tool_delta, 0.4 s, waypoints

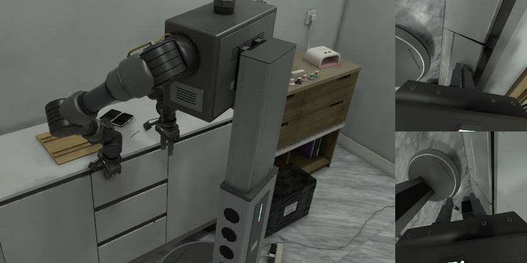R -65 1040 1465, 0 100 0, -60 0 80, 40. L -298 1114 1371, -19 95 26, -56 -32 76, 4. Base. Camera 1828, 3 54 84, 100 -6 0

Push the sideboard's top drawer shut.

R500501500 L500475473497500499546 B500500500
